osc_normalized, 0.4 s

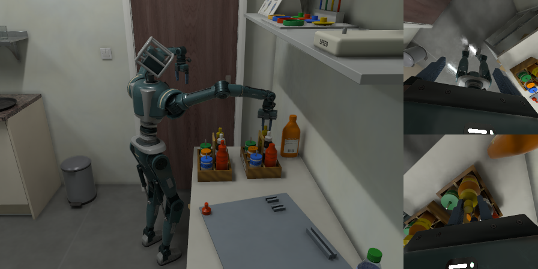R 498 -563 215, 0 0 -100, 55 -83 0, 31. L 334 114 407, 0 0 -100, 0 -100 0, 110. Base. Camera -893 -1765 982, 55 73 -41, 80 -60 -1

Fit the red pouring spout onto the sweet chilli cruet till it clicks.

[-0.006, -0.003, 0.100, 0.000, 0.000, 0.000, 0.44, 0.000, 0.000, 0.000, 0.000, 0.000, 0.000, -1.00, 0.000, 0.000, 0.000]
